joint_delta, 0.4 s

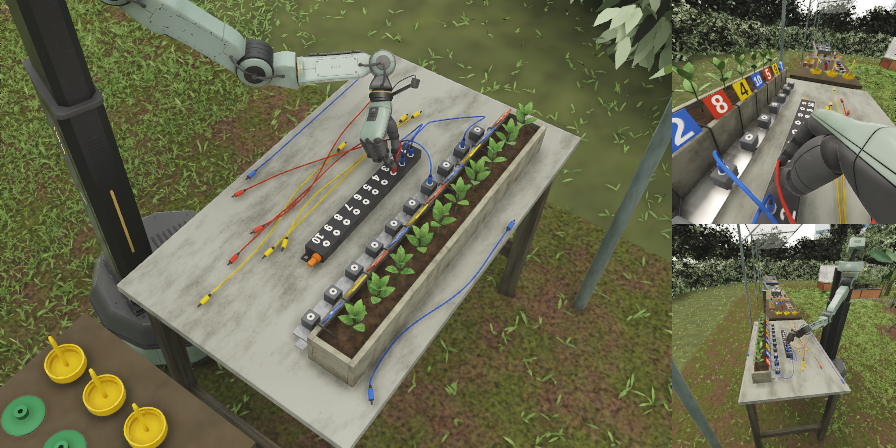R joints 32 43 51 -46 -97 135, 560 -505 882, 17 -47 -87, -94 -33 0, 0, tips 19 44 149, 22 68 150, 8 52 89, -13 49 80. Torso joints 642. Base. Camera -341 -1541 2270, 36 52 -77, 83 -56 0

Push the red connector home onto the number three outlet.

R499503485501508509500t501515495i502486495m500500496r500500497 B500500500
